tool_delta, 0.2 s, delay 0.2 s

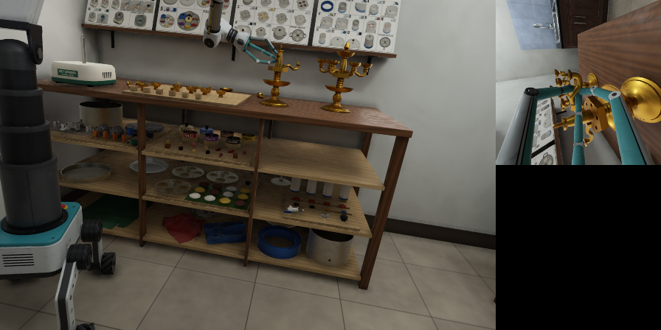R 129 -2 1491, 94 34 -5, -25 77 58, 6, tips 0 -16 199, 4 4 199, -5 4 198. Base. Camera 1016, 3 33 94, 100 -10 0

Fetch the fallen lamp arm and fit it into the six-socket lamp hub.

R501504502499500500498t500512496i487490493m511493494 B500500500
